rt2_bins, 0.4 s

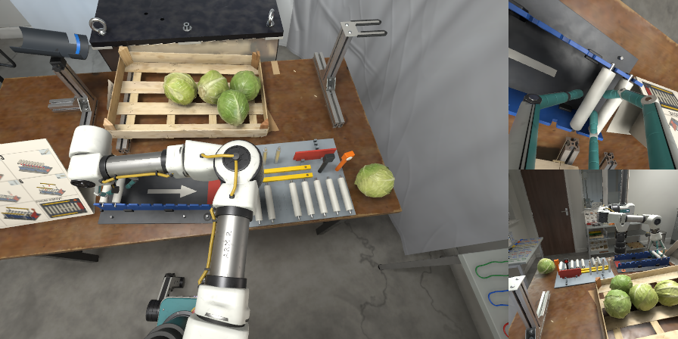R 513 189 67, 0 24 -97, -3 97 24, 40, tips 0 -28 199, 22 14 199, -22 14 199. Base. Camera 227 -263 868, 41 -2 -91, 3 -100 3

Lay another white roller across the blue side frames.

0 128 128 140 128 128 128 190 128 127 128 128 128 129 128 127 129 128 128 128
